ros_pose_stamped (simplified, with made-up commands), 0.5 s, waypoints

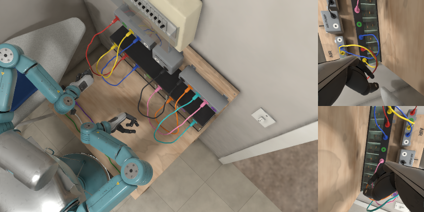R 510 -113 108, 31 -72 -62, 93 37 5, 7, tips 15 31 124, 15 63 126, 7 43 74. L 514 233 129, 27 73 -62, -95 31 -5, 7, tips 15 -31 124, 16 -62 125, 7 -44 74. Base. Camera 420 -357 1486, 17 17 -97, 71 -70 0
right_pose: {position: {x: 0.5103, y: -0.1133, z: 0.1080}, orientation: {x: 0.516, y: 0.738, z: -0.227, w: 0.371}}
right_gripper: {position: 0.0066}
right_thumb: {thumb_x: 0.0153, thumb_y: 0.0312, thumb_z: 0.1244}
right_index: {index_x: 0.0152, index_y: 0.0625, index_z: 0.1259}
right_middle: {middle_x: 0.0066, middle_y: 0.0431, middle_z: 0.0743}
left_pose: {position: {x: 0.5137, y: 0.2332, z: 0.1292}, orientation: {x: -0.538, y: 0.722, z: 0.237, w: 0.364}}
left_gripper: {position: 0.0070}
left_thumb: {thumb_x: 0.0152, thumb_y: -0.0310, thumb_z: 0.1241}
left_index: {index_x: 0.0155, index_y: -0.0620, index_z: 0.1250}
left_middle: {middle_x: 0.0066, middle_y: -0.0439, middle_z: 0.0744}
base: {forward: 0.0000, left: 0.0000, turn_left: 0.000}

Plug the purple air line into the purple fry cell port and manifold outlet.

right_pose: {position: {x: 0.4957, y: -0.2044, z: 0.0625}, orientation: {x: 0.628, y: 0.643, z: -0.291, w: 0.328}}
right_gripper: {position: 0.0069}
right_thumb: {thumb_x: 0.0155, thumb_y: 0.0318, thumb_z: 0.1249}
right_index: {index_x: 0.0149, index_y: 0.0624, index_z: 0.1259}
right_middle: {middle_x: 0.0065, middle_y: 0.0431, middle_z: 0.0743}
left_pose: {position: {x: 0.4961, y: 0.2100, z: 0.0648}, orientation: {x: -0.644, y: 0.628, z: 0.296, w: 0.323}}
left_gripper: {position: 0.0074}
left_thumb: {thumb_x: 0.0146, thumb_y: -0.0314, thumb_z: 0.1246}
left_index: {index_x: 0.0151, index_y: -0.0626, index_z: 0.1250}
left_middle: {middle_x: 0.0065, middle_y: -0.0438, middle_z: 0.0744}
base: {forward: 0.0001, left: 0.0000, turn_left: 0.000}
